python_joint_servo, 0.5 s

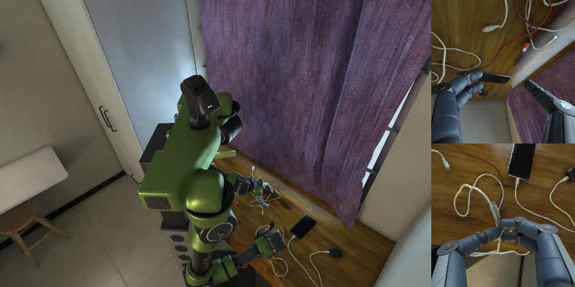R joints -29 -21 119 39 -97 49, 307 3 104, 33 33 -88, 88 -45 17, 0, tips 0 -12 128, 12 3 130, -12 3 131. L joints -29 -49 134 -58 -70 -60, 294 241 147, 54 -3 -84, 35 92 19, 70, tips 0 44 144, 12 -43 145, -12 -43 145. Torso joints 684. Base. Camera 192 -611 1279, -15 76 -64, 99 11 -9
right.servo_j([-0.506, -0.366, 2.078, 0.675, -1.690, 0.863])
right.gripper.move(0.000)
right.move_thumb(0.000, -0.012, 0.128)
right.move_index(0.012, 0.003, 0.130)
right.move_middle(-0.012, 0.003, 0.131)
left.servo_j([-0.501, -0.856, 2.332, -1.021, -1.225, -1.041])
left.gripper.move(0.070)
left.move_thumb(0.000, 0.044, 0.144)
left.move_index(0.012, -0.043, 0.145)
left.move_middle(-0.012, -0.043, 0.145)
torso.move(0.684)
base.move(0.000, 0.000, 0.000)

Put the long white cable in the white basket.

right.servo_j([-0.506, -0.372, 2.089, 0.678, -1.681, 0.865])
right.move_thumb(0.000, -0.003, 0.123)
right.move_index(0.012, -0.004, 0.126)
right.move_middle(-0.012, -0.004, 0.126)
left.move_thumb(0.000, 0.044, 0.143)
left.move_middle(-0.012, -0.042, 0.145)
